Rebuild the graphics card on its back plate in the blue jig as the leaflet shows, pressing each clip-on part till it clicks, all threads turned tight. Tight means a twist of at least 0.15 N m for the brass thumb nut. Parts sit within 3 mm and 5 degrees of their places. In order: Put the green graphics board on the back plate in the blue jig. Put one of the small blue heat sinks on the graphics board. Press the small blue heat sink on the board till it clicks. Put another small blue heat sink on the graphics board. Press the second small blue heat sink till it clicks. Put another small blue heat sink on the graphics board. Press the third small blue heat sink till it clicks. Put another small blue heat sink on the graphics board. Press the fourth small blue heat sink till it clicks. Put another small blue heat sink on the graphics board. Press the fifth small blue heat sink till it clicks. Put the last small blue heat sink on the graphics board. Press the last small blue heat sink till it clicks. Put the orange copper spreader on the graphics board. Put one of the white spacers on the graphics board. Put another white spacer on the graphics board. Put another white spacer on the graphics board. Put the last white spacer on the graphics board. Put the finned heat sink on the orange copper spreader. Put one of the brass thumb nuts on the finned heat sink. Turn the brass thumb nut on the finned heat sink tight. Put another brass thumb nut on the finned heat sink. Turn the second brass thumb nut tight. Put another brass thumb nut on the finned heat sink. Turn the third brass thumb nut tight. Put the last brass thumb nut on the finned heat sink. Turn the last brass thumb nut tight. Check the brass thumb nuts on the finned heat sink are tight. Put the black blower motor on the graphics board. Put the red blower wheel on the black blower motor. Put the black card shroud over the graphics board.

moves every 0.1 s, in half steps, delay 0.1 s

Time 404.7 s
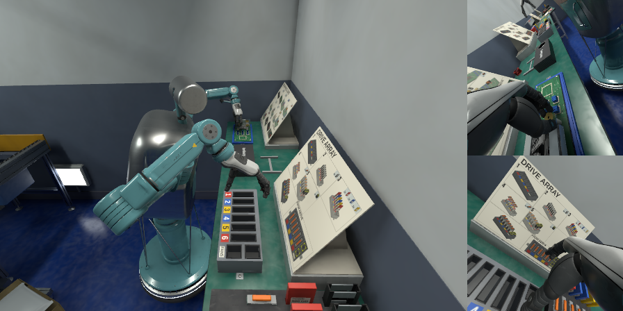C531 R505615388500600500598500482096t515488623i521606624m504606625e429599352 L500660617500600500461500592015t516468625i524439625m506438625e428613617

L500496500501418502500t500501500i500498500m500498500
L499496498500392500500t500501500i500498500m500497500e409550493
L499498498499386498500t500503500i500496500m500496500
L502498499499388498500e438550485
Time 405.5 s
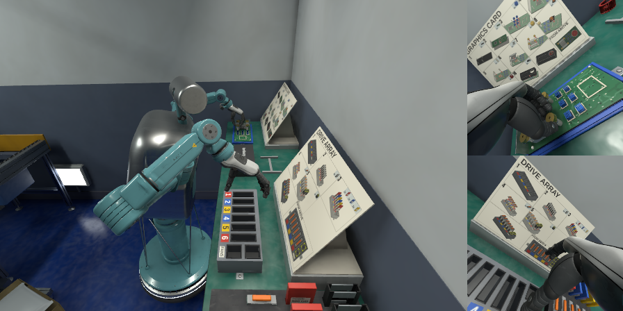C531 R505615388500600500598500482096t515488623i521606624m504606625e429599352 L500659616499600500402499480024t516472625i524434625m506434625e406626615

L501500502500386500500
L503500501500382500500
L503500501500380500500
L501500502500380500500e610442504
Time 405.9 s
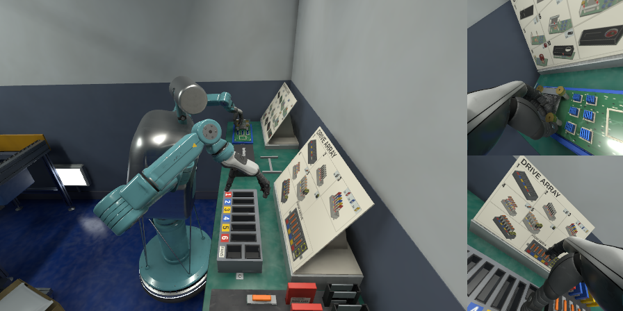C531 R505615388500600500598500482096t515488623i521606624m504606625e429599352 L500659616501600499457499410024t516472625i524434625m506434625e420617617

L501500502501380502500
Re501498502 L499500503502394504500e599452487
L500502500502436504500
L500498500501476502500
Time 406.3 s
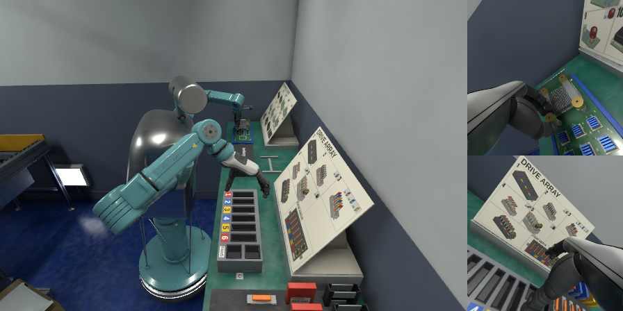C531 R505615388500600500598500482096t515488623i521606624m504606625e428598352 L500659617501600500522500403024t516472625i524434625m506434625e436609616

hold
hold
L500504500t499497500i499502500
L500506500t499494500i499506500m500504500
